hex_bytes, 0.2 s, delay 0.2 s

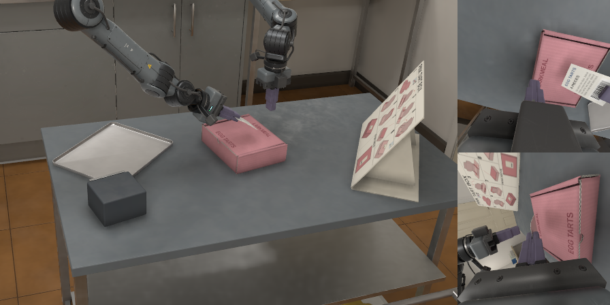R 71 861 1663, 76 50 41, -44 87 -24, 0. L 185 864 1752, 0 100 0, -86 0 -51, 0. Base. Camera 1006, 3 51 86, 100 -6 0

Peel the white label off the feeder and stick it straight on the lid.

7FD803828800800800FFF800800800800800800FEE800800800
